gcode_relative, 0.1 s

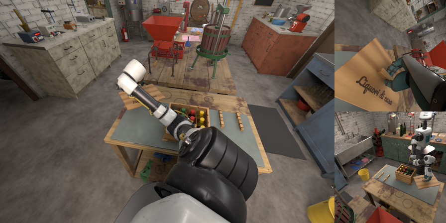R 475 -495 201, -17 -26 -95, 90 -43 -4, 13, tips 17 33 125, 25 60 125, 7 60 125, -10 43 56, -22 42 51. Base. Head -58 46. Camera 49 -74 657, 34 -59 -73, -85 -53 3

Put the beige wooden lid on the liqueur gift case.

G91 G1 X-1.5 Y-1.7 Z4.9 A0.0 B0.2 C-4.4 S0.3
